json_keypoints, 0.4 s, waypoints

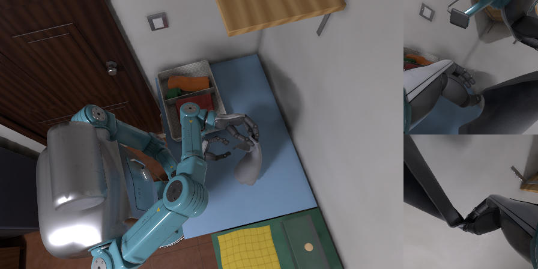R 559 -35 1300, 35 -93 -5, 93 35 0, 0, tips 13 38 125, 21 50 125, 4 50 126. L 492 23 1131, 95 -17 -26, -18 -98 0, 30, tips 15 -24 124, 21 -69 125, 4 -69 125. Base. Camera 367 -256 2044, 5 37 -93, 95 -32 -7
{"right": {"points": [516.1, 77.4, 1306.9, 549.3, -38.2, 1300.3, 568.0, -31.1, 1300.3], "thumb": [13.5, 37.7, 125.3], "index": [21.3, 50.1, 125.4], "middle": [4.3, 50.2, 125.7]}, "left": {"points": [378.0, 43.9, 1163.2, 487.3, -1.4, 1131.5, 496.2, 47.4, 1131.4], "thumb": [15.2, -24.5, 124.0], "index": [21.0, -68.7, 125.1], "middle": [4.3, -69.4, 125.1]}, "base": [0.0, 0.0, 0.000]}

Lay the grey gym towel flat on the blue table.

{"right": {"points": [516.3, 77.7, 1306.6, 549.4, -37.8, 1300.1, 568.1, -30.8, 1300.1], "thumb": [18.1, 68.7, 111.7], "index": [19.1, 31.9, 116.6], "middle": [4.9, 40.4, 120.5]}, "left": {"points": [413.6, 43.4, 1153.0, 524.0, 2.4, 1121.6, 531.3, 44.8, 1121.6], "thumb": [15.2, -24.0, 124.7], "index": [21.0, -69.5, 125.8], "middle": [4.3, -68.9, 125.9]}, "base": [0.2, 0.0, 0.000]}
